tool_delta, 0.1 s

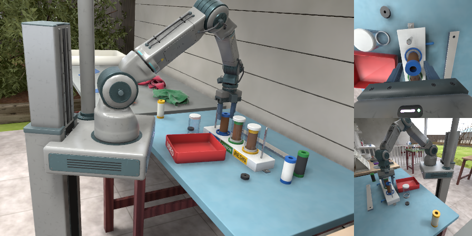R 251 435 1279, -1 100 0, 89 1 45, 57. Base. Camera 557, 3 34 94, 100 -7 0

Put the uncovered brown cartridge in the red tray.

R500500508500500500500 B500500500
